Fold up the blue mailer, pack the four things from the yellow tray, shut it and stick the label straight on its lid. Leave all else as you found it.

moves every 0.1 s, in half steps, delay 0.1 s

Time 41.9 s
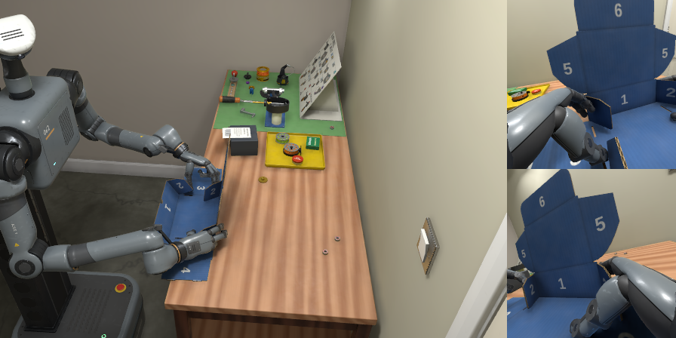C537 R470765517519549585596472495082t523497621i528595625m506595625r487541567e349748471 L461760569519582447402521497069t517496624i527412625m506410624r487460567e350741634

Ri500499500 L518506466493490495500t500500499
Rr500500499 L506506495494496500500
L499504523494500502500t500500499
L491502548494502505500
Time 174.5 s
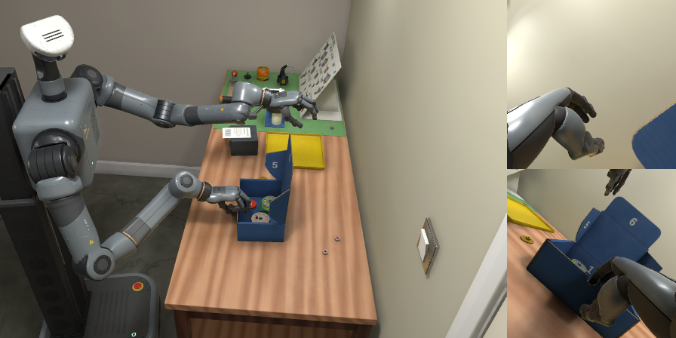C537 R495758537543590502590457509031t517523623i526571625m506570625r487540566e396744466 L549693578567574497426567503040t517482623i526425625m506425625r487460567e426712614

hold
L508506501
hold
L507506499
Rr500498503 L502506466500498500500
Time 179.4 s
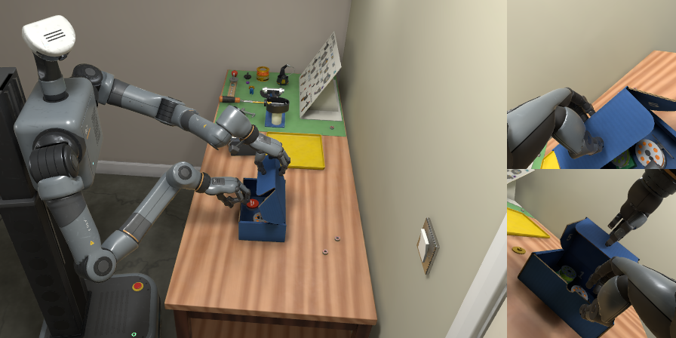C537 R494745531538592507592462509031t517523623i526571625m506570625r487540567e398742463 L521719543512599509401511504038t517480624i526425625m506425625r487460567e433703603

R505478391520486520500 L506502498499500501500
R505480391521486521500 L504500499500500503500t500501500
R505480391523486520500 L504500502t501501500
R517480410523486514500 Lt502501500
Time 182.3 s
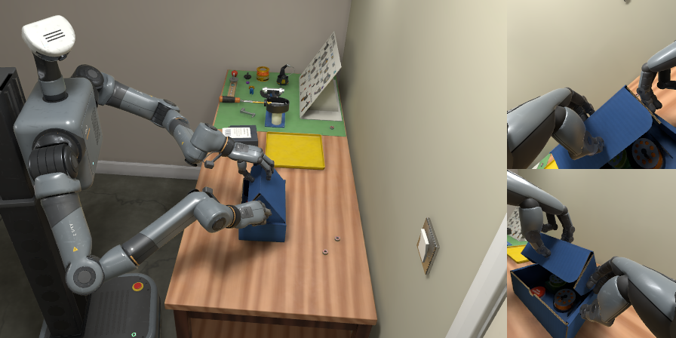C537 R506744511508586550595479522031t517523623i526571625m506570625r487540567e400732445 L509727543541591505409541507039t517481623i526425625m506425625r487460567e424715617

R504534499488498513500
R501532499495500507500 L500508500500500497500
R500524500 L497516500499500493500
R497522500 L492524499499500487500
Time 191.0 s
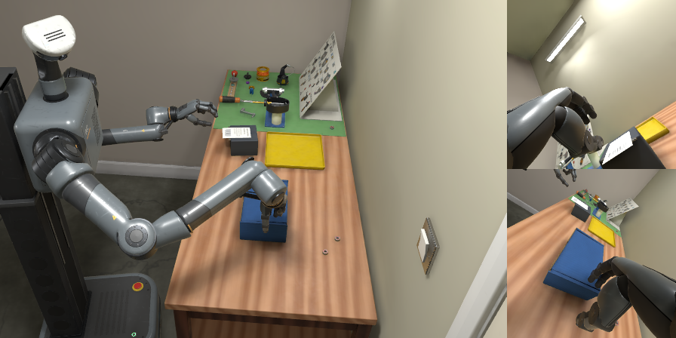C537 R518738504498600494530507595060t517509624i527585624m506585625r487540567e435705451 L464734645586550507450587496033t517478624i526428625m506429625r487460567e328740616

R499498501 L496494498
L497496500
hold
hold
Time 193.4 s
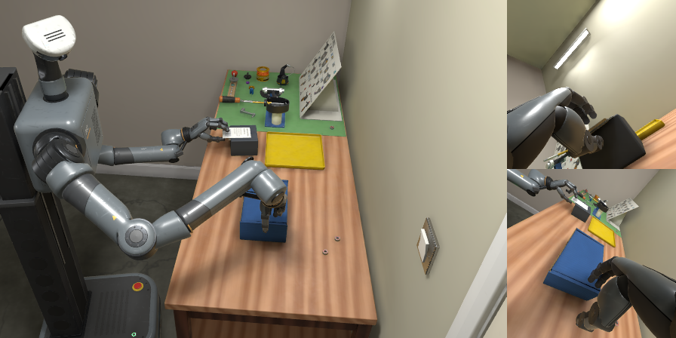C537 R518737504498600494530507595060t517509624i527585624m506585625r487540567e435706451 L476751645594534507466594498033t517478624i526428625m506429625r487460567e347748603

hold
Lt500494500i500505500m500505500
hold
Li500505500m500505500
Lt500496500i500505500m500505500
Lt500497500i500505500m500505500
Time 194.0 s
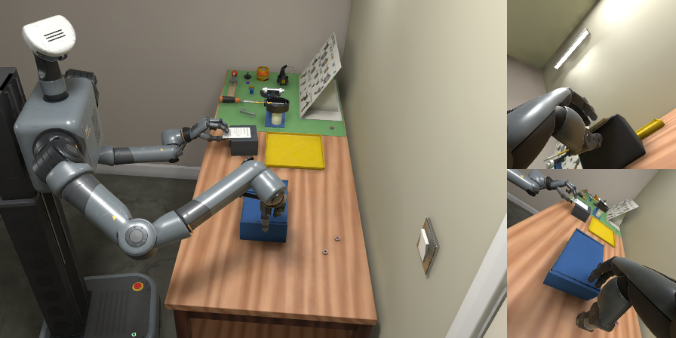C537 R518737504498600494530507595060t517509624i527585624m506585625r487540567e435706451 L476752645594534507466594498023t517473624i525433625m506433625r487460567e347748603

Lt500496500i500505500m500505500
Lt500496500i499505500m500505500
Lt500496500i499505500m500505500
Lt500496500i499506500m500505500
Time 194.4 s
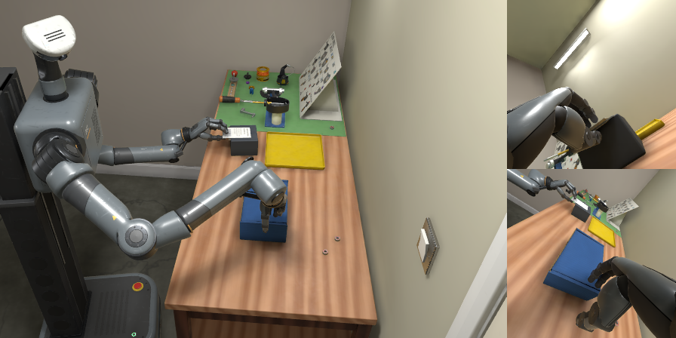C537 R518737504498600494530507595060t517509624i527585624m506585625r487540567e435706451 L476751645594534507466594498013t517469624i525439625m506439625r487460567e347748603

Lt500496500i499506500m500505500
Lt500496500i499506500m500505500
Lt500495500i500503500m500501500
Lt500495500i500501499
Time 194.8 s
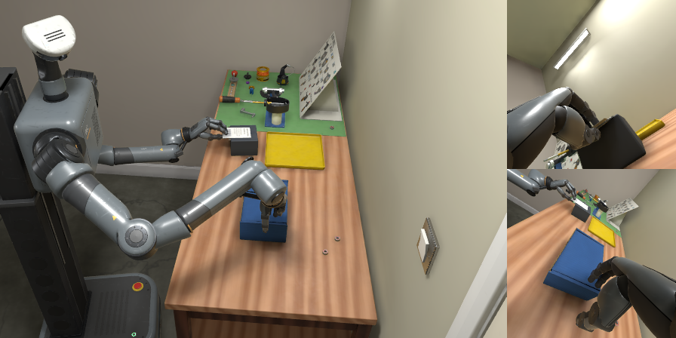C537 R518737504498600494530507595060t517509624i527585624m506585625r487540567e435705451 L476751645594534507466594498002t517463624i524445626m506445625r487460567e347748603

L500502500t500495500i500500499m500499499
Lt500498499i500505499m500504499
Lt500497498i499507498m500506498r500500497
hold
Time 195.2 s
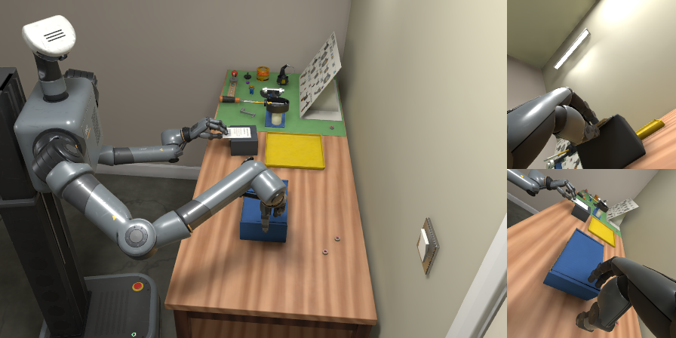C537 R518737504498600494530507595060t517509624i527585624m506585625r487540567e435706451 L476751645594534507466594498000t517461624i524445626m506444625r487460567e347748603

L500494500m500504498r500500497
L499482501t501496499r500500497
L499470501t501495499i500504499r500500497
L497462500m500502499
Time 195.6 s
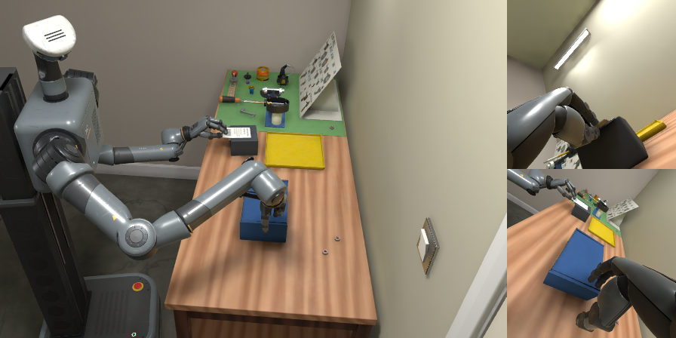C537 R518738504498600494530507595060t517509624i527585624m506585625r487540567e435706451 L476749645594534507466594498000t517461623i524447625m506447624r487460562e347748604

L497452500
L499440501r500499499
L501434499
L502436496500500503500t500497499i500503499m500501500
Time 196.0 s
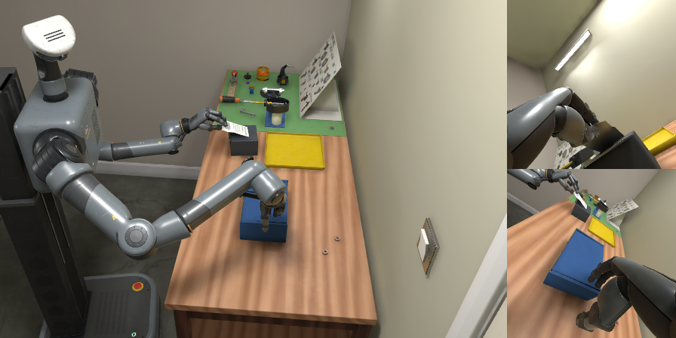C537 R518737504498600494530507595060t517509624i527585624m506585625r487540567e435706451 L476739645594534507466594498000t517461623i524447625m506447624r487459561e345748606

L510444478501506507500
L522460446502514517500
L530472425503520527500r500500501
L535478416502522530500
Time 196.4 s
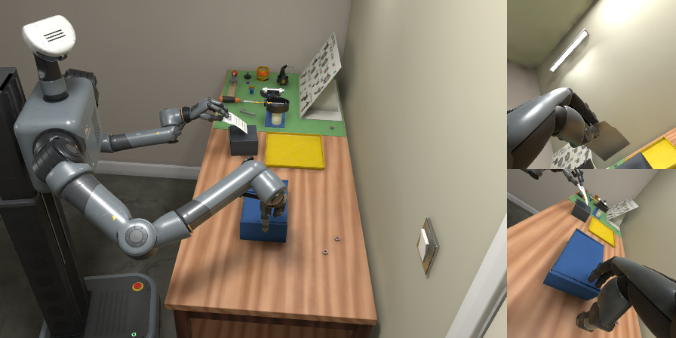C537 R518737504498600494530507595060t517509624i527585624m506585625r487540567e435706451 L479727636590543501457590501000t517461623i524447625m506447625r487459560e342743623

L536480414502522530500
L537480412504522531500t501496499m500502499
L535482413505522530500r500500499
L537482412503520527500
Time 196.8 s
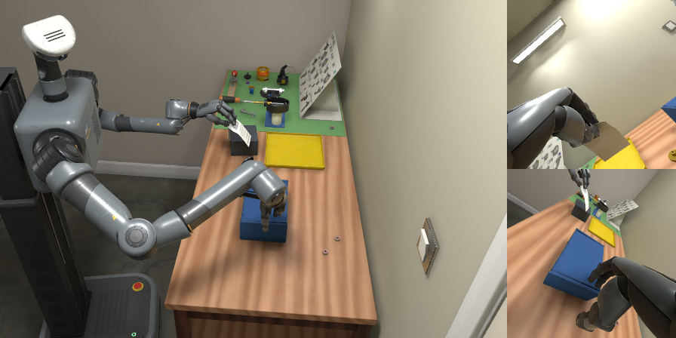C537 R518737504498600494530507595060t517509624i527585624m506585625r487540567e435706451 L486724619579561490440579510000t517461623i524447625m506447625r487459561e349732644

L534488414502514520500
L529494415e573492505
L528500414499500499500e562536467
L528504414499496493500m500501499
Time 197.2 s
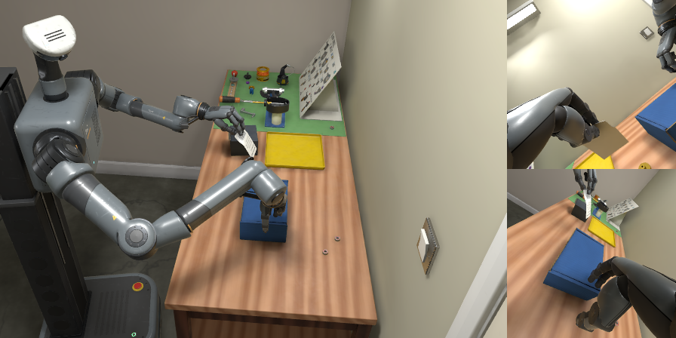C537 R518737504498600494530507595060t517509624i527585624m506585625r487540567e435706451 L493723598568572484430570518000t517461623i524447625m506447625r487459560e371724653

L528506417499494490500t501497499
L526508415498492489500
L526508415498492489500m500501500r500500501
L526508415499494490500e531544408
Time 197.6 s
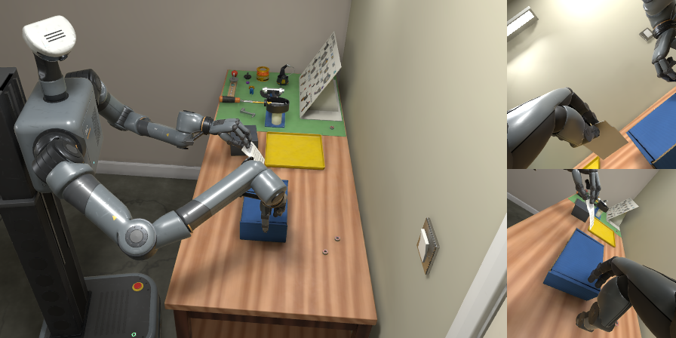C537 R518737504498600494530507595060t517509624i527585624m506585625r487540567e435706451 L499724582573567486434574513000t517461623i524447625m506447624r487459560e377736639

L526508418499494490500e528534408
L526508418498492489500e523528405
L528508417496492490500e524520409
L526508415499494490500e538502440
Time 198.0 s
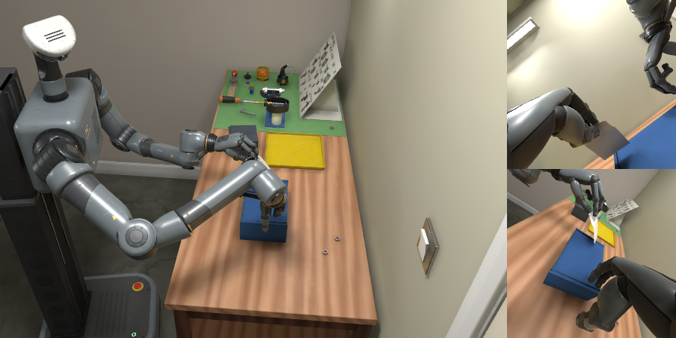C537 R518737504498600494530507595060t517509624i527585624m506585625r487540567e435706451 L505726564579561490440579509000t517461623i524447625m506447625r487459561e384744618

L525508417499494490500e557484474
L526508421498492489500e570472489
L521506442498494491500t500496499e560474492
L510502472e530486498
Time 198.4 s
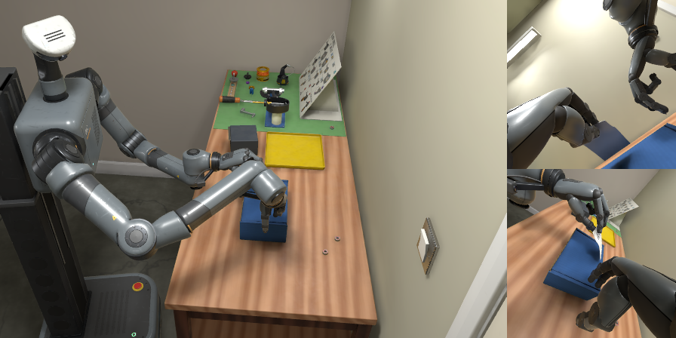C537 R518737504498600494530507595060t517509624i527585624m506585625r487540567e435706451 L512728546584554494446584504000t517461623i524447625m506447625r487459561e395741609

Lr500500499
hold
Lt501497499i500502499
hold
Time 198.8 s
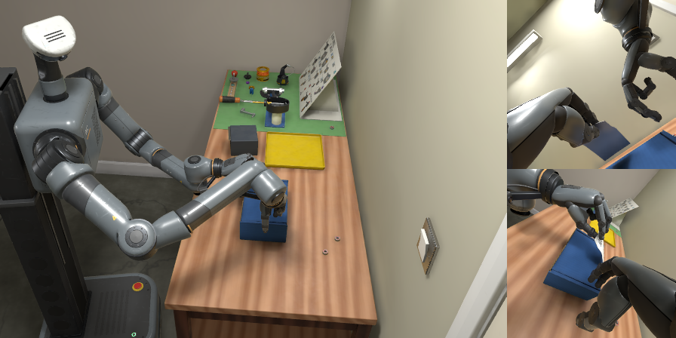C537 R518737504498600494530507595060t517509624i527585624m506585625r487540567e435706451 L513728542585553495447585503000t517461623i524447625m506447625r487459560e399740608

L500502500r500500501
L501514499500502497500
L501526499500502494500
L497530500500502494500
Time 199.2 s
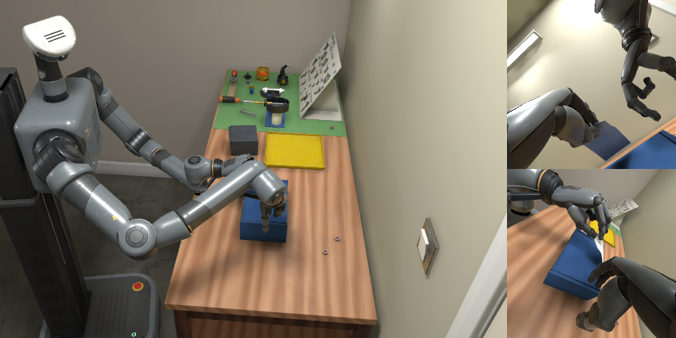C537 R518737504498600494530507595060t517509624i527585624m506585625r487540567e435706451 L513730542585552494448586504000t517461623i524447625m506447625r487459561e399740609

L490528501
L486526502499500499500
R501500507 L482524500
R506504546 L482526500
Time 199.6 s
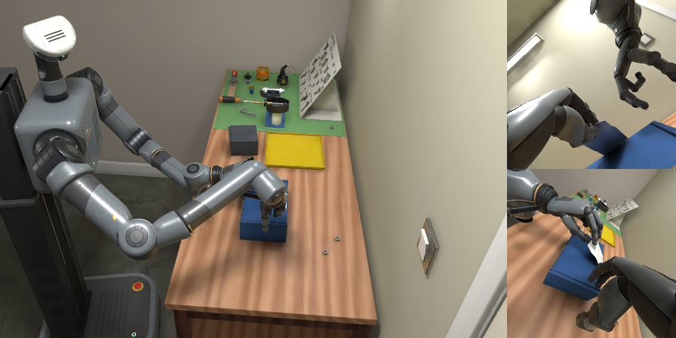C537 R518737504498600494530507595060t517509624i527585624m506585625r487540567e435706451 L512735542586550494450587504000t517461623i524447625m506447625r487459561e398740611

R513510587 L486524502
R515514607 L488526505
R516514606 L488526505
R512516580499502499500 L487524501
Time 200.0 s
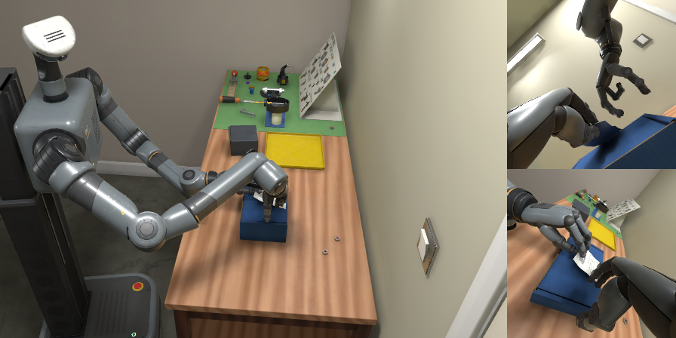C537 R521740520498600494530507595060t517509624i527585624m506585625r487540567e440706460 L508741543587550493450587504000t517461623i524447625m506447625r487459561e395741612

R507518553 L487522498
R503522527 L493512498
R500526506 L499504499
R499528499
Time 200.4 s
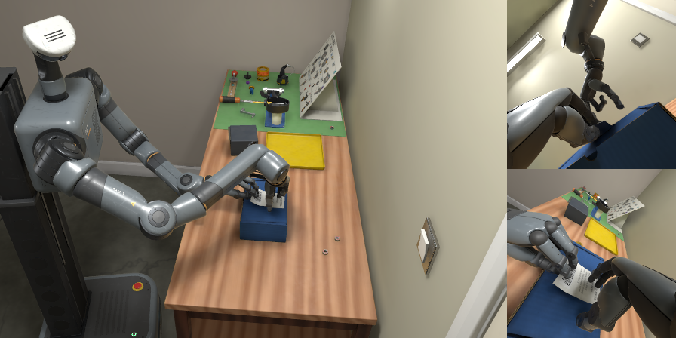C537 R523744533498600493531507595060t517509624i527585624m506585625r487540567e443707469 L506745543587550493451587504000t517461623i524447625m506447625r487459561e394742613

R500526497
R499522499
Ri500501501
R500520497 Lt501495498i500503499m500502499
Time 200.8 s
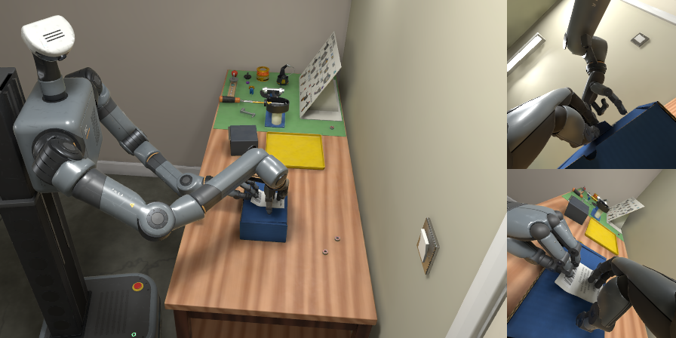C537 R523746533499600495531505595058t517509624i527583624m506583624r487540567e442708469 L506745543587550494450587504000t517461623i524447625m506447625r487459561e394742612

Rm500502501 Lr500500499
Lt501496499i500502500
Ri500503501m500503501 L500496500t500499500i500501500m500501500
L500494500t500501500i500499500m500499500r500500501
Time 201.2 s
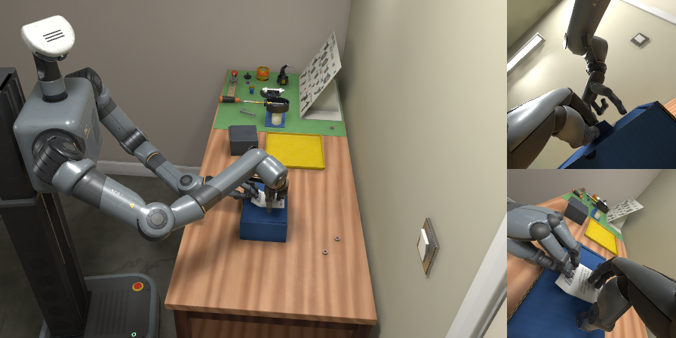C537 R523746533499600495531505595058t517508623i527583625m506583624r487540567e442708469 L506745543587550494450587504000t517461623i524447625m506447625r487459560e394742612

L501492499t500501500i500498500m500498500r500500501
Ri500504500 L501492499t500501500i500497500m500497500
Rm500503500 L500492500t500501499i500496500m500496500
R500522497494500502500m500504500 L494492500t500504499i501492500m500493500r500500501
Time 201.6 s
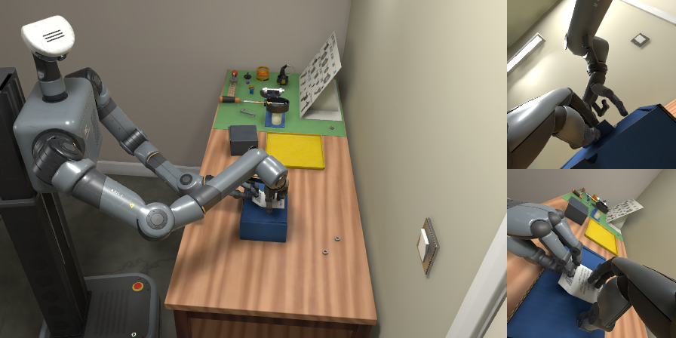C537 R523746533499600496531504595059t517508623i527583625m506584625r487540567e442708469 L506744543587550494451587504003t516465624i524446625m506445625r487459561e394742612

Ri500504500 L483492502t501509499i501488500m500489500r500501503
Ri500505500 L470490502t501513498i501485500m500486500r500501504
Rm500503501 L466488501t501512498r500501504
R500520494 L465488499t501508498
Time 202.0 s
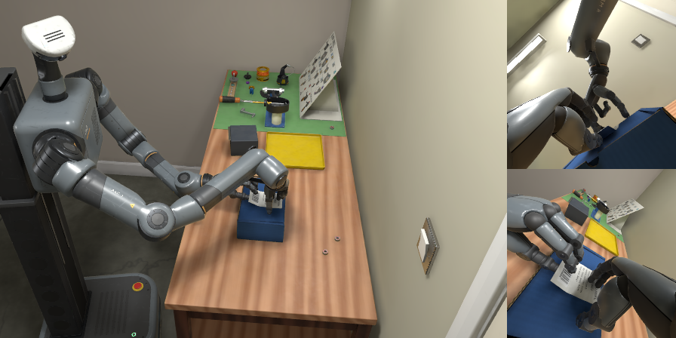C537 R522746534499600496530504595060t517508623i527585625m506584624r487540567e442708469 L502743543587550494451587504031t517480624i525432625m506432625r487460564e390743614

R502516493m500504502 L464488505501500501500
R502510493 L465484512501500504500t501501499r500500501
R502494493i500501500 L467478524501500510500t501499499
R499480496m500498500 L469472538501500513500t500497500e465502523
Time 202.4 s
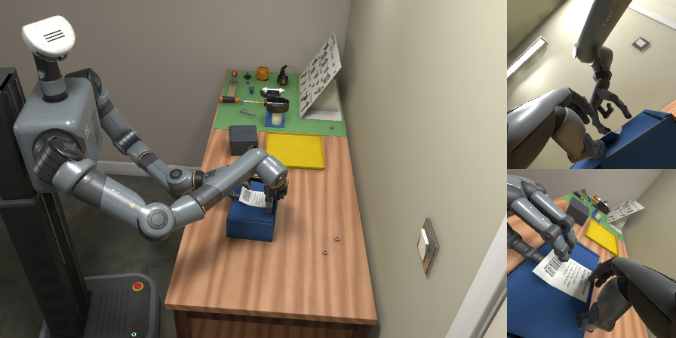C537 R522746534499600495530505595062t517508623i527586624m506588625r487540567e442708469 L497741545586550494450586504041t517486623i526428625m506428625r487460566e386744616

R480476502i500499500m500497499 L472470546500498516500t500496500e467498529
R460484503i500498500m500497499 L474470549500498516500t499496501
R454502503i500498500 L476472548501498513500t499496501
R466514501 L476474542502498511500
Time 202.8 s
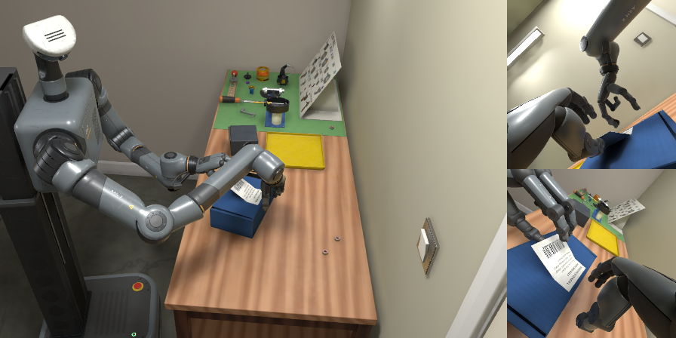C537 R518742533498600493530507595061t517508623i527586625m506585625r487540567e441709466 L490735554580560494441580504037t518482622i526428625m506428625r487460567e379744622

R480526502i500499500e488510487 L487484528t499497500
R493530501 L496496511500500503500
R500524500
Lt500499500
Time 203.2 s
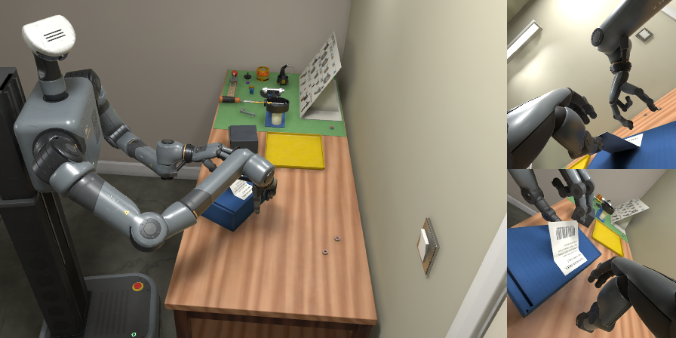C537 R513748534498600493531507595060t517508623i527585625m506585625r487540567e438712463 L487731560577564495436577504034t517479623i526428625m506428625r487460567e375743625

R500488500
R497470500 Lt500500501
R487468501
R472478501 Lt500501501
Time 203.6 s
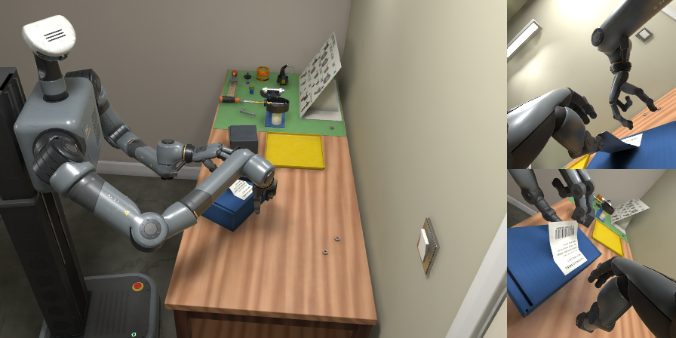C537 R513744533498600493531507595060t517508623i527585625m506585625r487540567e438711462 L487732560577564495436577504034t517479624i526428625m506428625r487460567e375743625

R459492502
R454506503 Lt499501500
R470520502
R490530501
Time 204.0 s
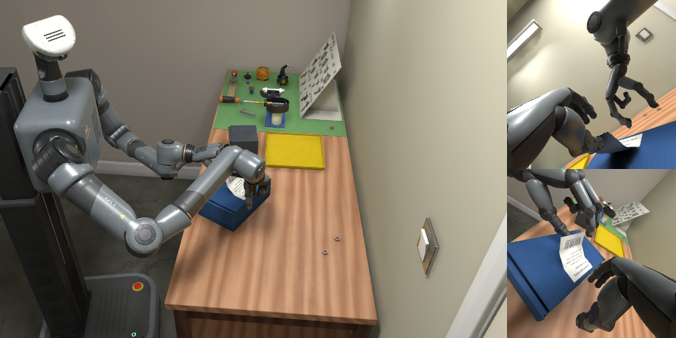C537 R504744534498600493531507595060t517508623i527585625m506585625r487540567e434714458 L487732560577564495436577504035t517480624i526428625m506428625r487460567e375743625

R501530501 Lt500500499
R501526499
R500526497
hold
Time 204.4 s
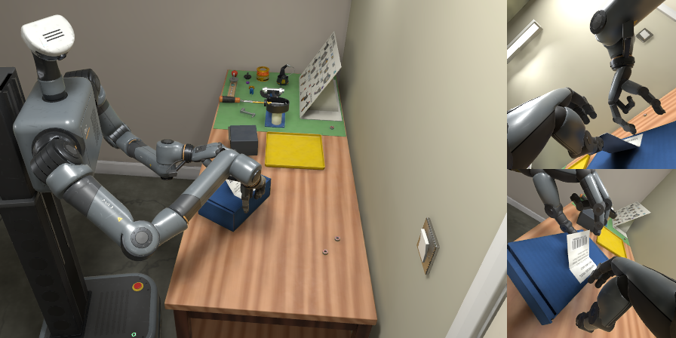C537 R504746535499600495531505595059t517508623i527583624m506585625r487540567e433714458 L486731560577564495436577504035t516480624i526428625m506428625r487460567e375743625

Ri500503501
Ri500504501
hold
Ri500505501 Lt501500500
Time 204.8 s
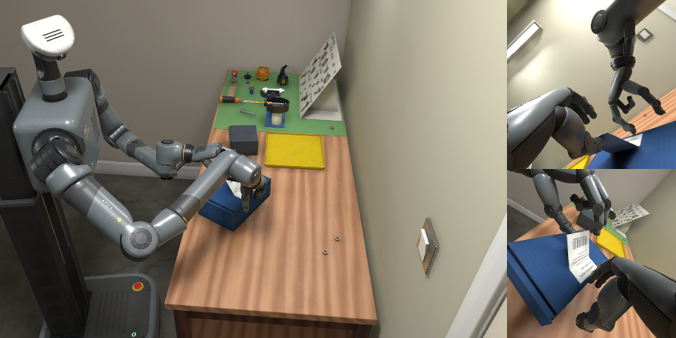C537 R504746535499600496531504595059t517508623i527582624m506585625r487540567e433715458 L486731560577564495436577504035t516480623i526428625m506428625r487460567e375743625

hold
Ri500506501 Lt501499500
L506502500t500498500
L508502501
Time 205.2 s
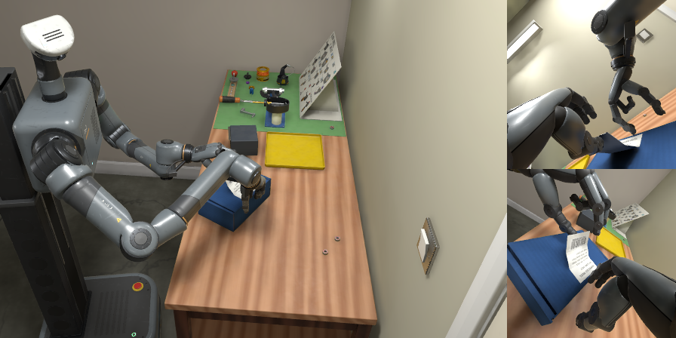C537 R504746534499600496531504595059t517508623i527583625m506585625r487540567e433715458 L486731560577564495436577504035t517480623i526428625m506428625r487460567e375743625

Ri501506501
L507504502
Ri501507500
L504502502
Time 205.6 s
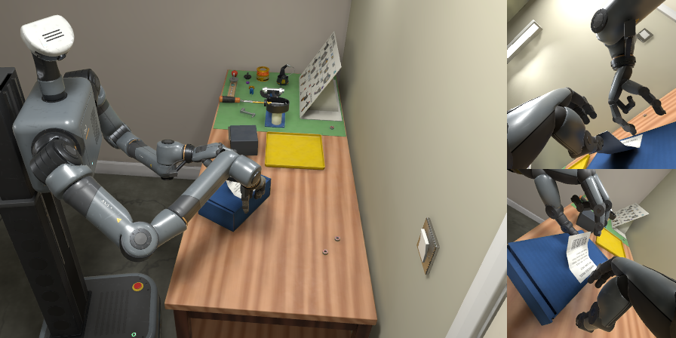C537 R504746534499600496531504595059t517508623i527583625m506585625r487540567e433715458 L487731560577564495436577504033t517478623i526428625m506428625r487460567e376743625

L505500503t500503500i500498500m500497500
R501518499i501507500 L510494515t500508500i501492500m500492500
R501510499i501508500 L515486526t500514500i501487500m500487500
R501494501 L519482534t500517500i502483500m500484500
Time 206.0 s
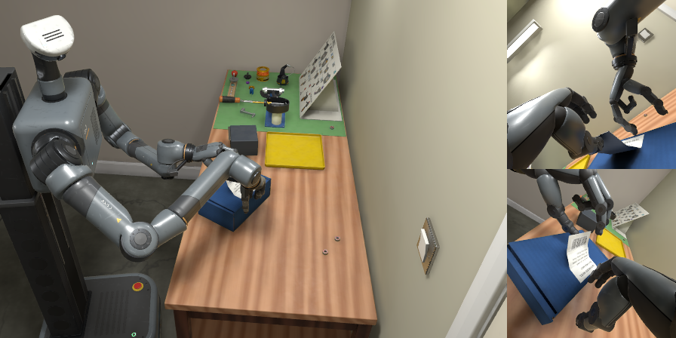C537 R504746534499600496530504595060t517508623i527584625m506585625r487540567e433715458 L487730561577564495436577504039t517481623i526426625m506425625r487460567e376743626

R501474501 L519478537m500488500
R500456497497502500500i500499500 L515476535m500493500
R497448487500504500500i500495500 L514476533t500503500
R489456467501510499500i499494500 L514476531e513484523
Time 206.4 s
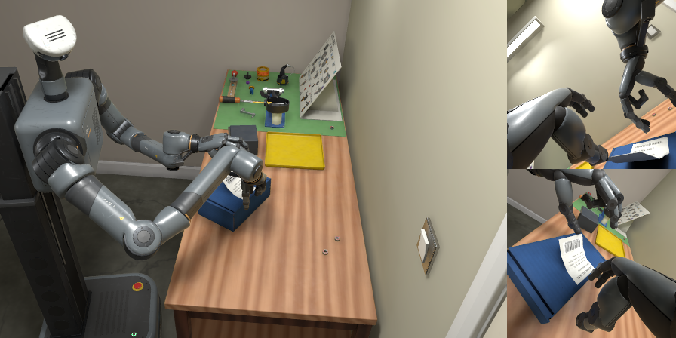C537 R504741534498600494531507595063t517508623i528591625m506585625r487540567e434713457 L491726568577564495436577504071t517497623i528409625m506410625r487460567e377741630

R484470445503518497500 L515480529
R480478432504522499500 L509488519
R479478431504524499500 L502494506
R479480431506524498500
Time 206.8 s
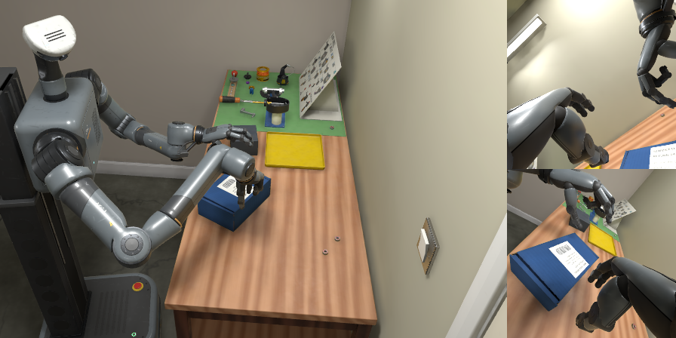C537 R500733522499600497544504590060t517508623i527585625m506585625r487540567e426712445 L494722574577564495436577505073t517498623i528409625m506409625r487460567e379738635

R480480435506522498500
R487488461503514500500 L499502501
hold
R501500501
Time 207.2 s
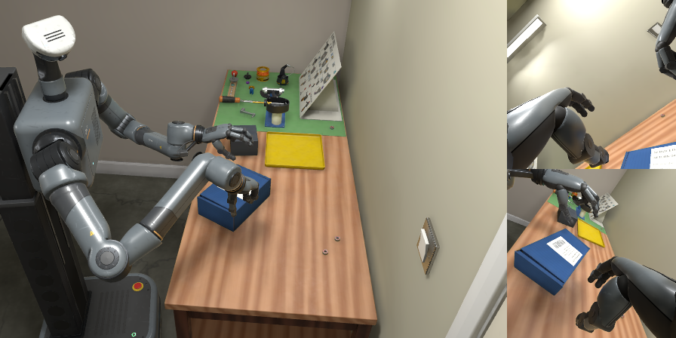C537 R497729511500600500556500583060t517508623i527585625m506585625r487540567e419712439 L494722574577564495436577505073t517498623i528409625m506409625r487460567e379738635

L501500501
hold
hold
hold
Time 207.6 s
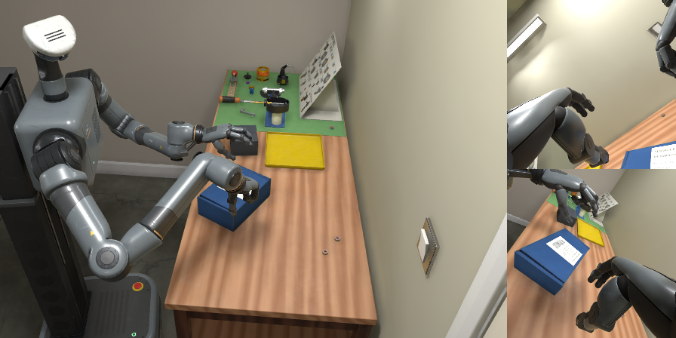C537 R497729511500600500556500583060t517508623i527585625m506585625r487540567e419712439 L494722574577564495436577504073t517498623i528409625m506409625r487460567e379738635

L496498498
hold
hold
hold
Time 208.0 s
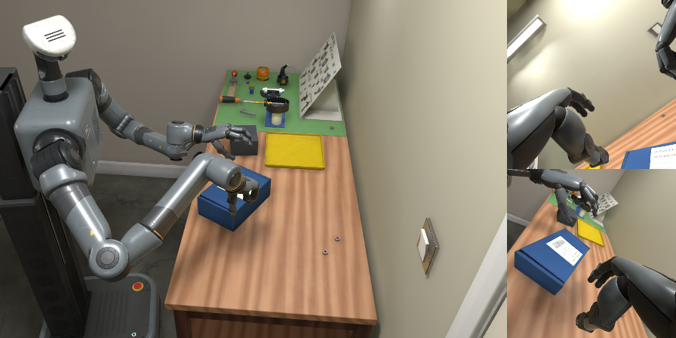C537 R497729511500600500556500583060t517508623i527585625m506585625r487540567e419712439 L494722574577564495436577504073t517498623i528409625m506409625r487460567e379738635

R497502508 L495500534
R494506521500502500500 L493500570
R486514547499504501500 L490500586500498500500e455476548
R477520571497506503500 L489500584e456472544
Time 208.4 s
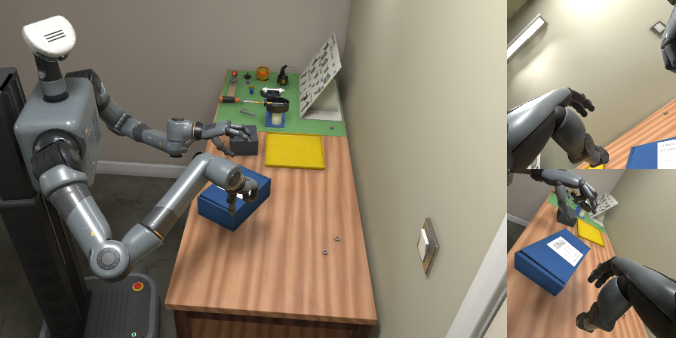C537 R496730514499600500557501582060t517508623i527585625m506585625r487540567e420713441 L493721583577564495436577505073t517498623i528409625m506409625r487460567e372735641

R475522581496508501500 L491502583e455472540
R475524581496508501500 L492502582
R475524581497508503500 L491500580
R474522582497506503500 L490500576
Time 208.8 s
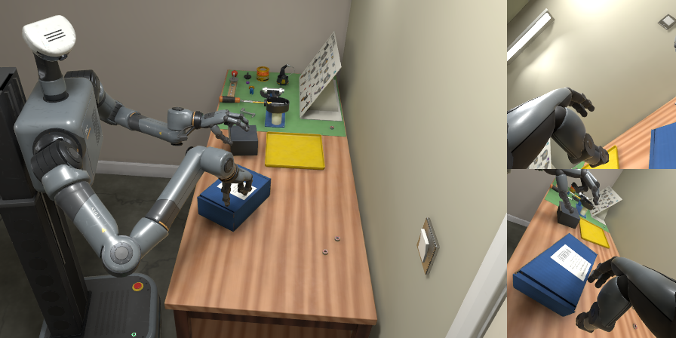C537 R491735529498600497561504579060t517508623i527585625m506585625r487540567e424716447 L491722599577564495436577505073t517498623i528409625m506409625r487460567e365730648

R474522582497506503500 L494500548
R477524577499508501500
R484526551
R491530526500502500500
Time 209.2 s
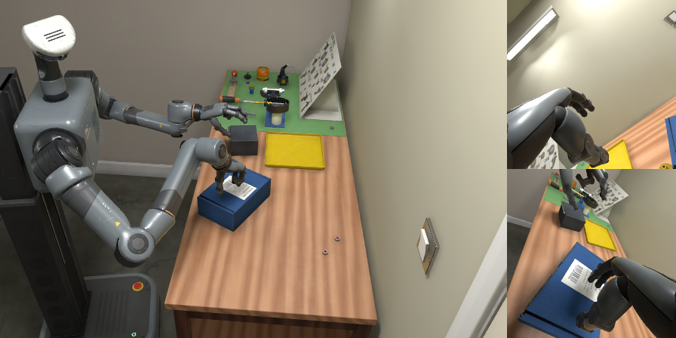C537 R485741549495600495565507576060t517508623i527585625m506585625r487540567e429720459 L489722610577564495436577504073t517498623i528409625m506409625r487460567e359727651

R495530510
R499530501500500500500
R500524500
R500516500
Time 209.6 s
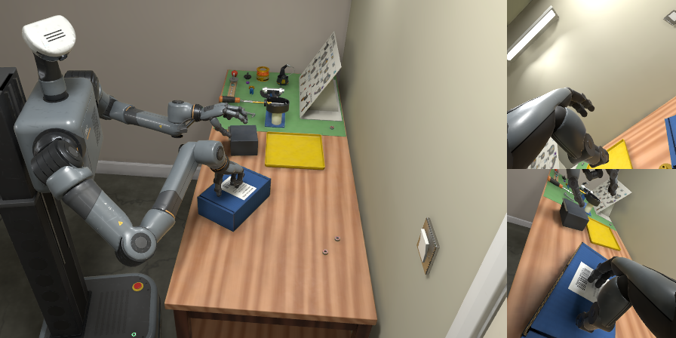C537 R485747551496600495566506575060t517508623i527585625m506584624r487540567e428722460 L489721609577564495436577505073t517498623i528409625m506409625r487460567e359727651

R499504499
R497490497
R493478504
R484472512
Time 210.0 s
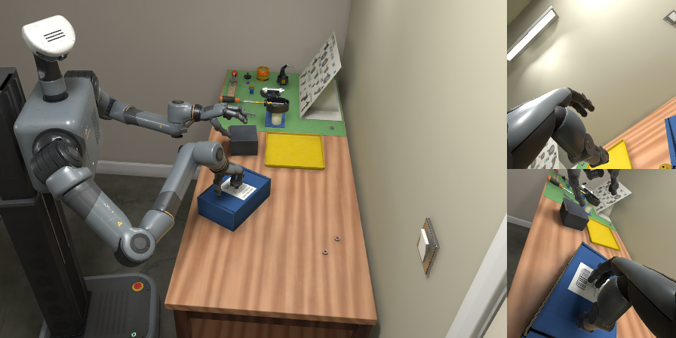C537 R485745551496600495566507575060t517508623i527585625m506585624r487540567e429722460 L490722609577564495436577505073t517498623i528409625m506409625r487460567e359727651

R465482521
R456498526
R471514518
R491526508
